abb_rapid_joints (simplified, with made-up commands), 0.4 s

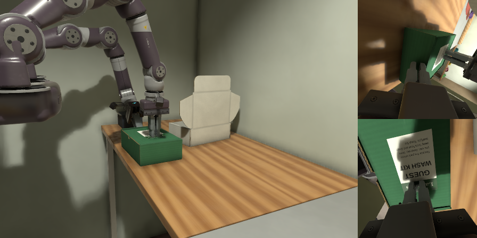R joints -19 47 10 99 7 23 -77, 451 -41 87, 1 5 -100, 100 0 1, 10. L joints 19 69 5 91 -117 -62 107, 451 137 65, -1 -83 -56, 1 -56 83, 8. Torso joints 752. Base. Camera 124 -873 323, 45 87 -20, 89 -45 1
T_ROB_R: MoveAbsJ [-19.4,47.2,9.5,99.0,6.7,22.9,-76.8], v10, fine, tool0;
T_ROB_R: g_MoveTo 10.1;
T_ROB_L: MoveAbsJ [18.7,69.1,4.6,91.5,-117.5,-61.5,106.8], v10, fine, tool0;
T_ROB_L: g_MoveTo 7.7;
Set_torso [751.8];
Set_base [0.0,0.0,0.0];

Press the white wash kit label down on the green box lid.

T_ROB_R: MoveAbsJ [-24.8,49.6,8.5,95.1,6.3,25.4,-71.0], v150, fine, tool0;
T_ROB_L: MoveAbsJ [18.1,68.8,4.8,91.8,-117.0,-61.1,106.7], v10, fine, tool0;
T_ROB_L: g_MoveTo 8.1;
Set_base [0.2,0.0,0.0];
